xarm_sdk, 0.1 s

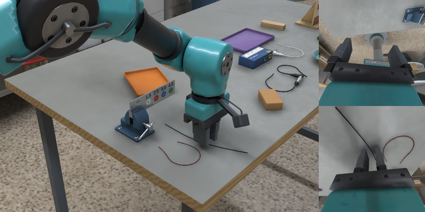R 776 -103 823, 1 0 -100, -96 -29 -1, 20. L 604 227 1051, 0 0 -100, 0 -100 0, 94. Camera 330 -703 1352, 41 75 -52, 87 -48 -1
right.set_servo_cartesian([776.5, -102.6, 823.0, -179.6, 0.0, -73.0])
right.set_gripper_position(181)
left.set_servo_cartesian([604.0, 227.3, 1050.7, -180.0, 0.0, 0.0])
left.set_gripper_position(850)

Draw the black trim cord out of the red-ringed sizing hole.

right.set_servo_cartesian([776.5, -102.6, 825.6, -179.6, 0.0, -72.9])
